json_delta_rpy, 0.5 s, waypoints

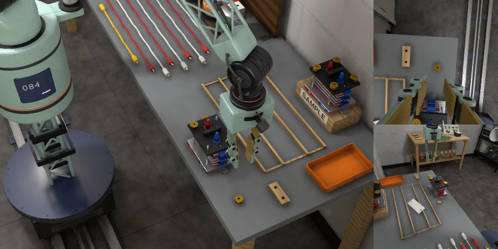R 766 435 212, 1 1 -100, -9 -100 -1, 35. Base. Camera 1538 -120 1428, -59 29 -75, 45 89 -1

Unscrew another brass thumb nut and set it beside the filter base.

{"arm": {"position": {"x": -106.4, "y": 38.3, "z": 29.3}, "rotation": {"roll": -0.6, "pitch": 0.6, "yaw": -29.4}}, "base": {"forward": -0.1, "left": 0.0, "turn_left": 0.0}}
